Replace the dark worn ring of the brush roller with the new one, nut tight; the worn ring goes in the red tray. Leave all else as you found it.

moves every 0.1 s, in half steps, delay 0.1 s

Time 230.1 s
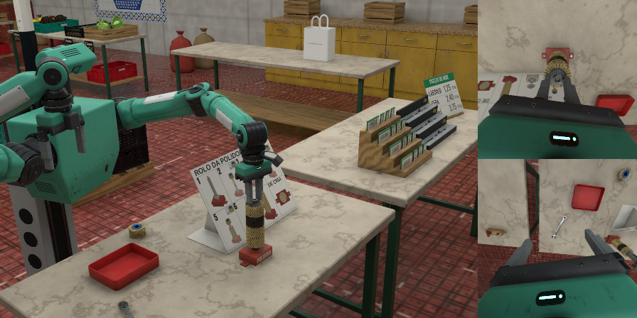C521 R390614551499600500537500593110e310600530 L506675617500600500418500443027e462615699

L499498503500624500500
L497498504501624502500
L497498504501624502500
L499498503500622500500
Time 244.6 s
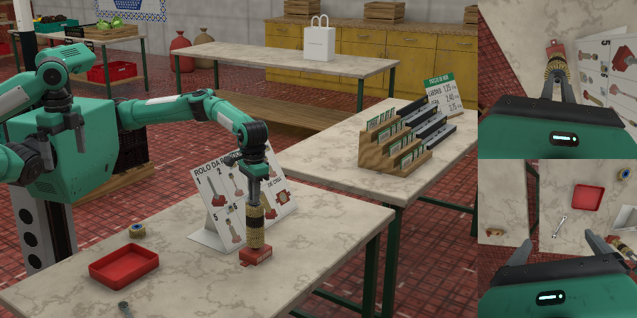C521 R390614551499600500537500593110e310600530 L506674616499600499444500583016e463620699

L499498507500376500500e494486492
L499498507502376499500
L497498508502376499500
L497498508502376499500
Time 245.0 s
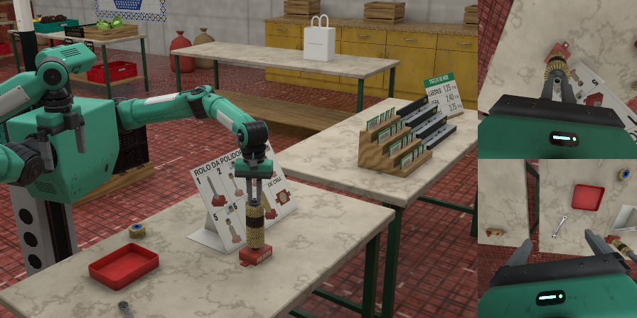C521 R390614551499600500537500593110e310600530 L506674616500600499400500509016e462617699

L497498508502376499500
L496498506502376499500
L496498506502376499500
L496498506500376500500
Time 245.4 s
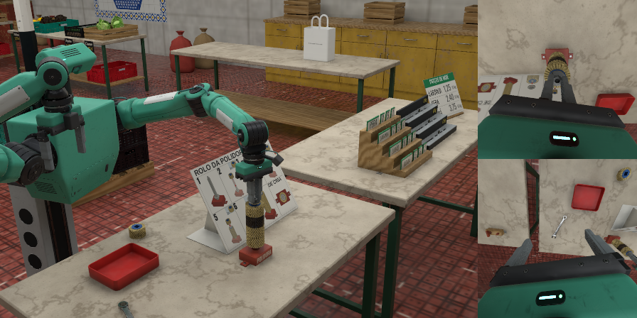C521 R390614551499600500537500593110e310600530 L506674616500600499431499428016e462615699

L496498506500376500500
L496498506500376500500
L496498506500376500500e491486485
L495498504500376500500
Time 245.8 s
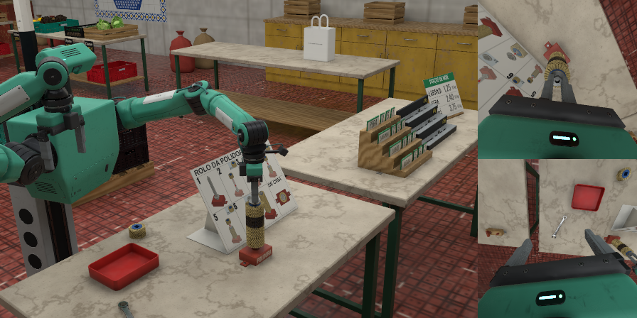C521 R390614551499600500537500593110e310600530 L506674616500600499513499401016e461613698

L495498504500376500500
L495498504500376500500
L495498504500376500500
L497498504500384500500
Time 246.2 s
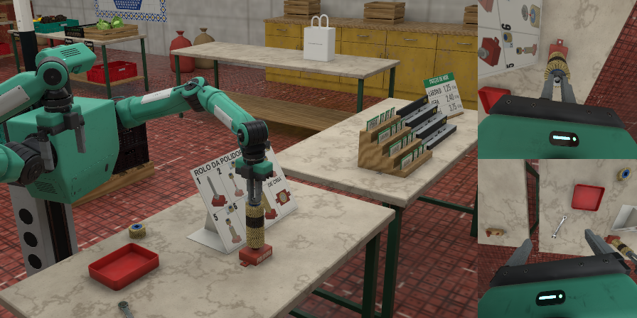C521 R390614551499600500537500593110e310600530 L506674617500600500586500448016e459609697

L497498504500426500500
L497498504500470500500
hold
hold
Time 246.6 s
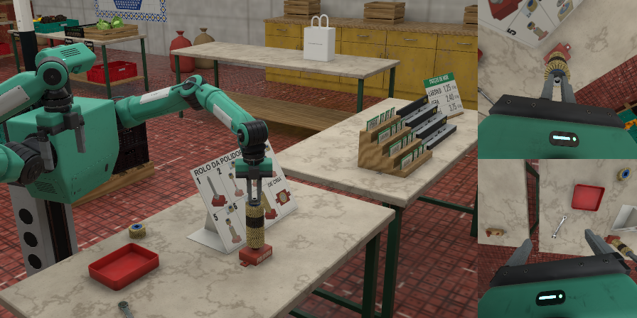C521 R390614551499600500537500593110e310600530 L506674617500600500600500502016e458607696

L497498504500504500511
L497498504500512500500
L499498503500536500500
L499498503500564500500
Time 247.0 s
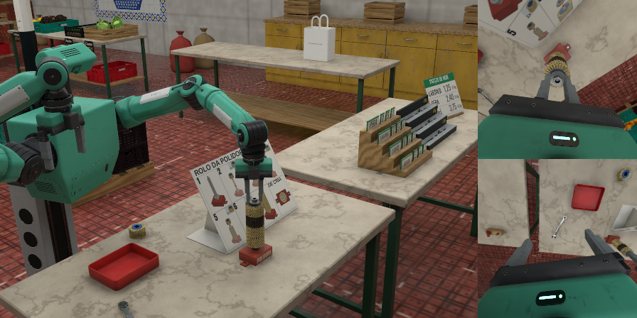C521 R390614551499600500537500593110e310600530 L506674617500600500600500498027e458608696

L499498503500594500500
L497498504500612500500
L497498504500620500500
L499498503500624500500
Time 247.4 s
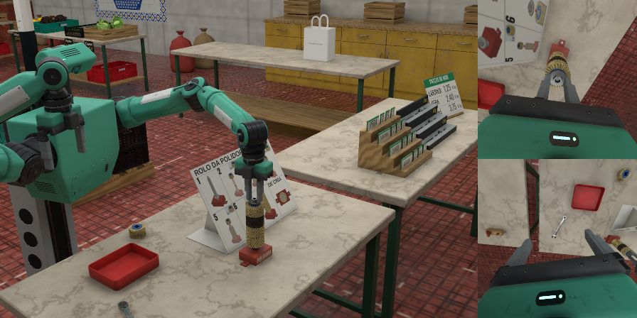C521 R390614551499600500537500593110e310600530 L506674616500600500580500441027e459610697

L499500503500624500500e503516496
L499500503500624500500
L497498504500624500500
L497498504500622500500
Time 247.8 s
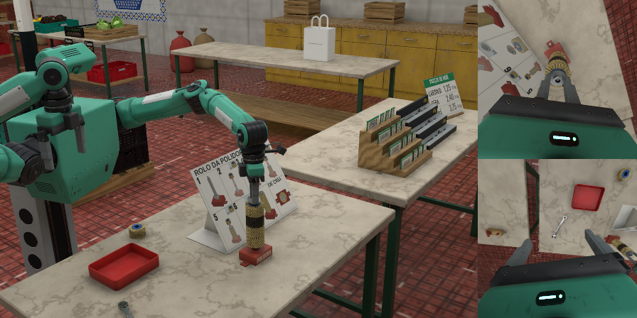C521 R390614551499600500537500593110e310600530 L506674616500600500504500400027e461612698

L500498504500622500500
L499498503500624500500
L497498504501624502500
L497498504501624502500
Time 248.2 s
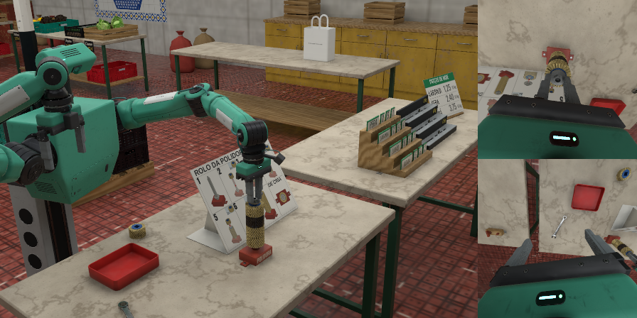C521 R390614551499600500537500593110e310600530 L506674616500600500424500434027e462615699

L499498503500622500500
L499498503498622501500e500508496
L497498504500624500500
L497496504500624500500
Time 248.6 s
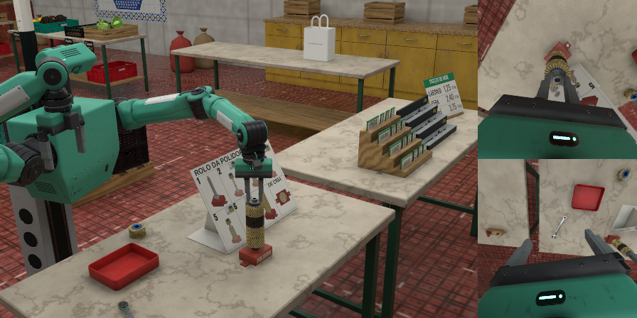C521 R390614551499600500537500593110e310600530 L506674617500600500402500518027e463618699

L496498502500624500500
L499498503500624500500
L499500503501624502500
L499498503501622502500
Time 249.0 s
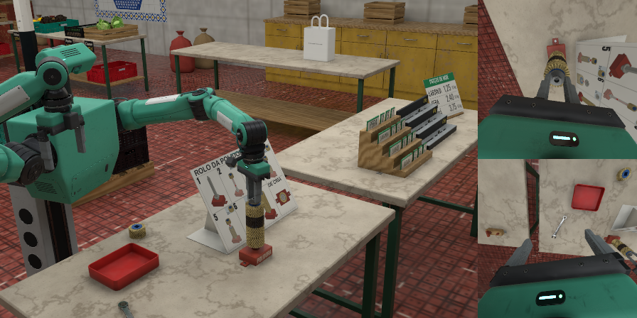C521 R390614551499600500537500593110e310600530 L506674616500600500453500588027e463619700

L497498504500622500500
L497498504500616500500
L497498504500574500500
L499498503500528500500
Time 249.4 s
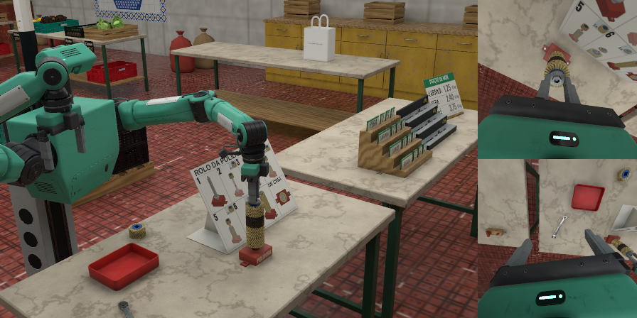C521 R390614551499600500537500593110e310600530 L506674616500600500537500593027e464622700

hold
hold
L497498504500496500473
L497498504500490500500
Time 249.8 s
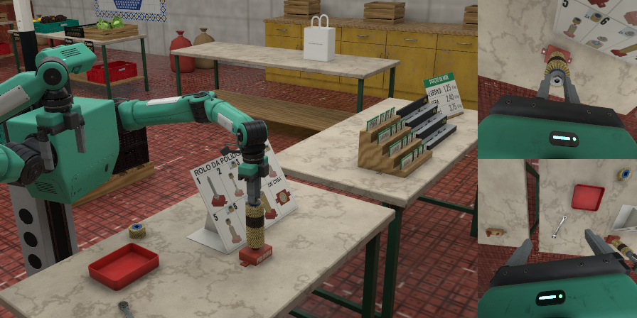C521 R390614551499600500537500593110e310600530 L506674616500600500549500587027e464622700

L499498503500464500500
L499498503500434500500
L500498504500406500500e493490494
L500498504499388498500
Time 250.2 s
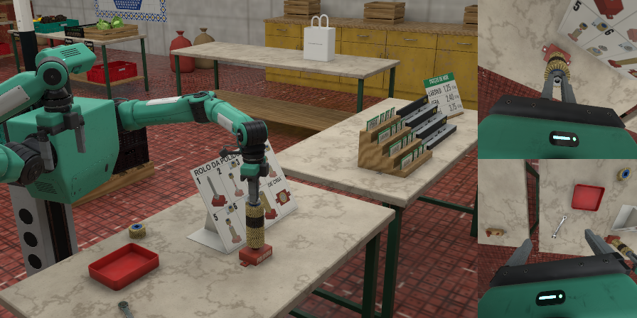C521 R390614551499600500537500593110e310600530 L506674616500600500525500597016e464622699

L500496504499378498500
L500496504500376500500
L498496505500376500500
L499496507499376498500
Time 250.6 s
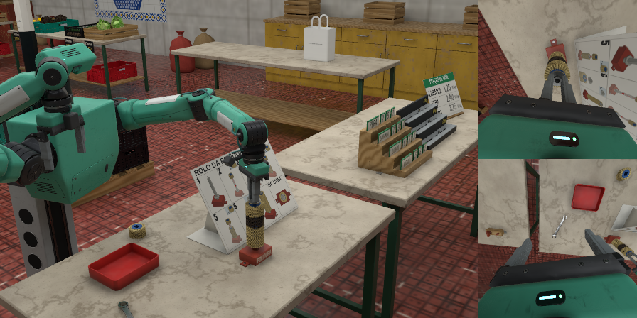C521 R390614551499600500537500593110e310600530 L506674616499600500444500583016e463619699

L499496507499376498500
L499496507502376499500
L497494508502378499500
L497494508502378499500e491486491
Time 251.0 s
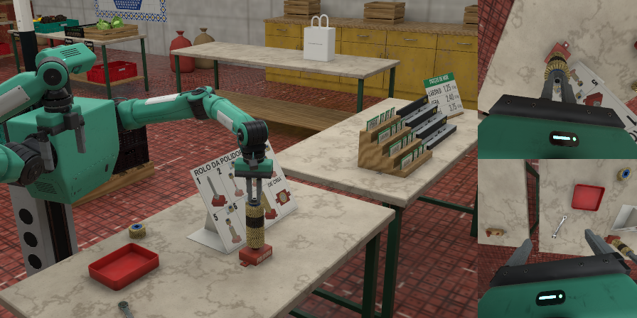C521 R390614551499600500537500593110e310600530 L506674616500600499400500508016e463618699

L497494508500376500500
L496494506502376499500
L496494506502376499500
L494494507500376500500
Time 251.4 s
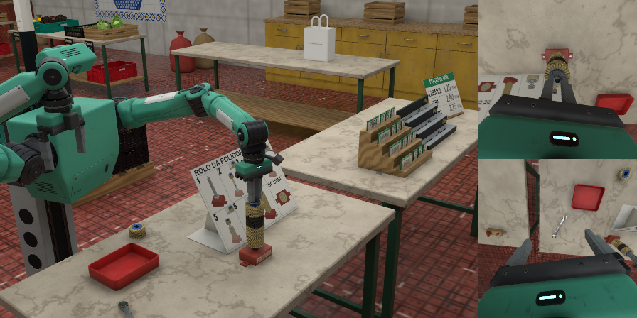C521 R390614551499600500537500593110e310600530 L506674616500600499431500427016e462615699

L494492507500376500500
L494492507500378500500
L494492505500378500500e489486485
L495492504500376500500e487486482
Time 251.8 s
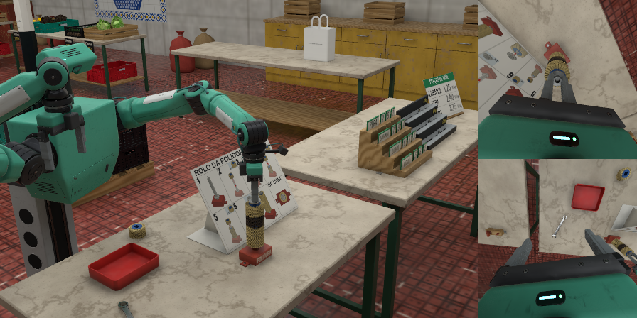C521 R390614551499600500537500593110e310600530 L506674616500600499514499401016e461612699

L495492504500376500500e488488484
L495492504500376500500
L497496504500378500500
L499498503500386500500
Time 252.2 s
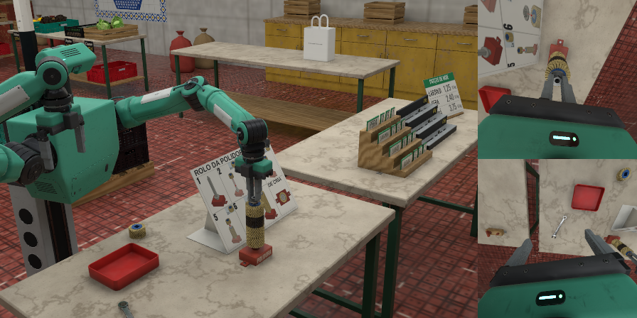C521 R390614551499600500537500593110e310600530 L506673617500600500586500449016e459608697

L499498503498426501500
L499496503
L499496503500496500500
hold
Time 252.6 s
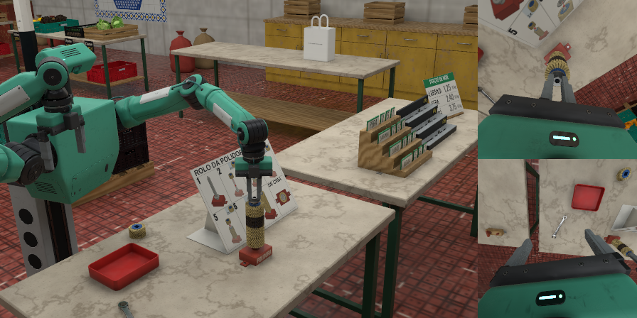C521 R390614551499600500537500593110e310600530 L506673617500600500600500501016e458607696

hold
R518506514500502500470e519496498 L497480504
R539516526500504500500e539492497 L498462510
R563526541500506500500 L506456528
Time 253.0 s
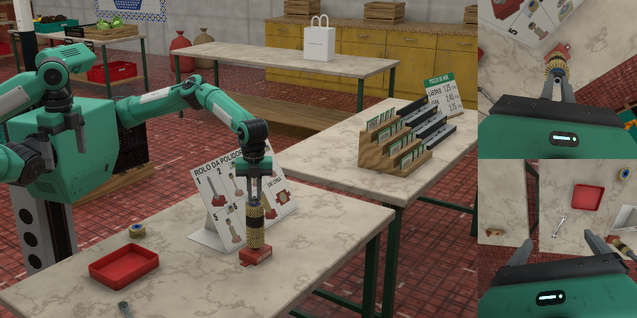C521 R391614552499600500537500593097e311599530 L506672616500600500600500501016e458607696

R581534551500508500500 L513468551
R591538557500510500500 L520478577
R593538558499510498500e578458521 L522488595
R592538556501510497500e582462524 L525492605
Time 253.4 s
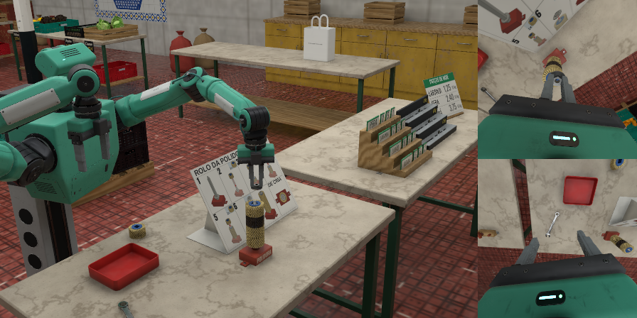C521 R407622560498600500543500590080e324593531 L508665625500600500600500501016e459601705

R591538557501510497500e587468526 L525490605
R592540556501510497500e593474529 L527490605
R593540554499510498500e596476535 L527492605
R592540556499510498500e597482538 L527492606
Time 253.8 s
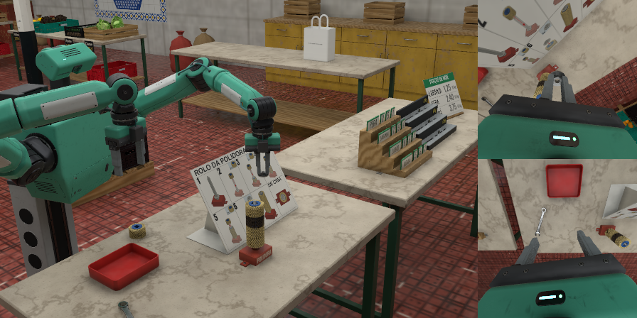C521 R427630572499600500549500587080e341586537 L514664647500600500600500501016e462597724

R592540556501510497500e598488540 L527490605
R592540556501510497500 L523492602500498500500
R593540554499512498500 L522492594
R593540554499512498500 L516492572
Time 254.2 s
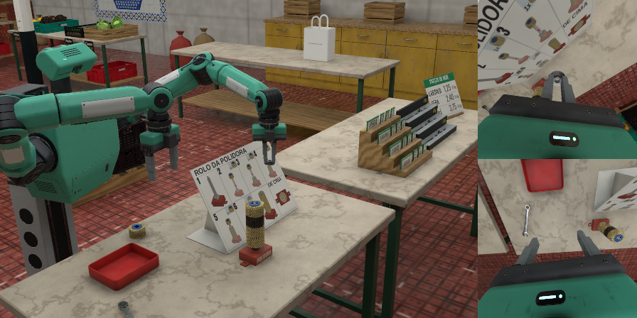C521 R446639583499600500555500583080e361583545 L520662668500600500600500502016e462595741

R593538554501510497500e598510558 L511496548e505520531
R592538554501510497500 L505496524e509522514
R592540554499510498500 L500498509
R591540553499510498500
